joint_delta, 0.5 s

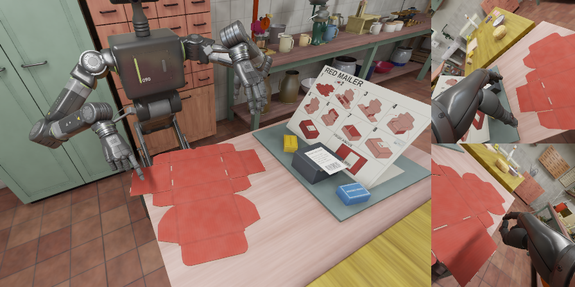R joints 35 49 -30 127 35 -79 38, 473 -213 904, 18 3 -98, 97 18 18, 0, tips 32 78 95, 29 110 121, 5 41 64, -10 37 59, -22 37 55. L joints 77 42 -44 111 56 -105 49, 508 205 1062, 0 0 -100, -100 0 0, 96, tips 15 12 123, 21 -106 124, 4 -106 125, -13 -107 122, -28 -104 102. Torso joints 259. Base. Camera 1075 -174 1430, -71 33 -62, 45 89 -4

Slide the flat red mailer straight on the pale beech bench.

R446494482474449558498500t500500500i500500500m500500500r500500500l500500500 L437482454427464593406497t500495501i500505501m500505500r500507500l500504503 B500500500
